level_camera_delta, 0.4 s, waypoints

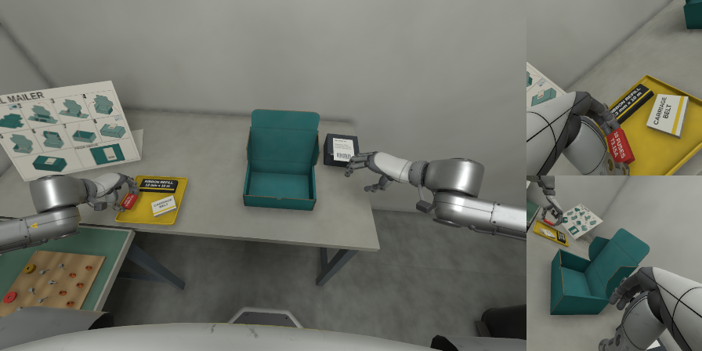R 288 555 393, -25 94 23, -69 -34 64, 54, tips 13 16 134, 25 86 135, 7 86 135, -11 86 132. L -447 651 383, 0 100 0, -18 0 -98, 48, tips 13 -17 134, 25 -80 135, 7 -81 136, -11 -45 63. Base. Head 3 53. Camera 709, 0 80 60, 100 0 0

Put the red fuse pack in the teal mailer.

R500500500500500500499t500500500i500500500m500500500r500500500 L570444499500497499485t501491499i500504499m500504499r500500500 B500500500 E501500
